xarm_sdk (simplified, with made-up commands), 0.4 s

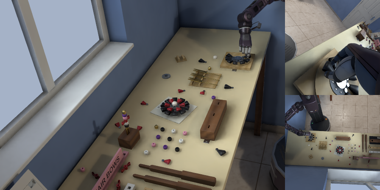R 392 -188 41, 0 1 -100, 9 100 1, 8, tips 12 24 105, 13 53 105, 6 37 59, -8 35 53, -18 34 48. Base. Camera 730 1578 1021, 13 -82 -55, -99 -6 -13
arm.set_servo_cartesian([392.4, -187.5, 40.9, 179.6, 0.0, 174.8])
arm.set_gripper_position(89)
arm.move_thumb(12.5, 24.0, 104.5)
arm.move_index(12.8, 52.9, 105.0)
arm.move_middle(5.8, 37.2, 59.3)
arm.move_ring(-8.4, 34.5, 52.8)
arm.move_little(-17.5, 33.6, 47.7)
base.move(0.0, 0.0, 0.0)

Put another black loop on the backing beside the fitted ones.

arm.set_servo_cartesian([392.0, -187.6, 34.7, 179.6, 0.1, 174.7])
arm.set_gripper_position(50)
arm.move_thumb(12.6, 26.6, 104.3)
arm.move_index(12.9, 50.6, 105.2)
arm.move_middle(5.7, 37.1, 59.2)
arm.move_ring(-8.5, 34.6, 52.5)
arm.move_little(-17.2, 33.6, 47.7)
base.move(-0.1, 0.0, 0.0)
